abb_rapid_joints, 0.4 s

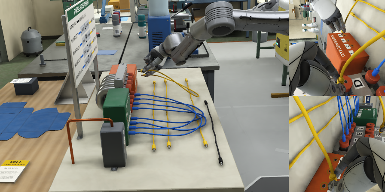R joints 51 62 -69 77 -49 16 57, 769 -293 87, 78 -8 -63, 6 100 -5, 1, tips 16 37 134, 17 61 135, 7 49 67, -11 47 60. L joints 97 34 -114 89 11 -21 44, 770 -61 189, 75 7 -66, -6 100 4, 0, tips 17 -39 134, 17 -63 135, 7 -49 68, -11 -47 60. Torso joints 765. Base. Camera 703 1628 724, 4 -93 -37, -100 -2 -5
T_ROB_R: MoveAbsJ [50.6,62.2,-68.9,76.7,-49.3,16.4,57.3], vmax, fine, tool0;
T_ROB_R: g_MoveTo 1.2;
T_ROB_R: Set_thumb [16.4,37.3,133.6];
T_ROB_R: Set_index [17.3,60.8,135.2];
T_ROB_R: Set_middle [6.8,48.6,67.3];
T_ROB_R: Set_ring [-10.9,46.8,60.4];
T_ROB_L: MoveAbsJ [97.1,34.3,-113.8,89.3,11.1,-20.9,44.0], vmax, fine, tool0;
T_ROB_L: g_MoveTo 0.2;
T_ROB_L: Set_thumb [16.7,-39.4,134.2];
T_ROB_L: Set_index [17.1,-63.1,134.9];
T_ROB_L: Set_middle [6.9,-48.6,67.6];
T_ROB_L: Set_ring [-11.5,-47.1,59.9];
Set_torso [765.5];
Set_base [0.0,0.0,0.0];

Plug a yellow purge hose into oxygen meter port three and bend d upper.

T_ROB_R: MoveAbsJ [48.9,59.7,-64.7,73.0,-47.0,21.3,51.1], vmax, fine, tool0;
T_ROB_R: g_MoveTo 0.4;
T_ROB_R: Set_thumb [17.9,55.4,127.6];
T_ROB_R: Set_index [20.7,42.0,127.4];
T_ROB_R: Set_middle [6.8,48.7,67.3];
T_ROB_R: Set_ring [-10.9,46.8,59.4];
T_ROB_L: MoveAbsJ [97.0,30.5,-113.4,83.5,12.4,-16.1,42.0], vmax, fine, tool0;
T_ROB_L: g_MoveTo 0.4;
T_ROB_L: Set_thumb [19.2,-68.4,121.7];
T_ROB_L: Set_index [23.0,-34.2,121.0];
T_ROB_L: Set_middle [6.8,-48.7,67.2];
T_ROB_L: Set_ring [-11.5,-46.4,60.2];
Set_base [0.2,0.1,0.0];
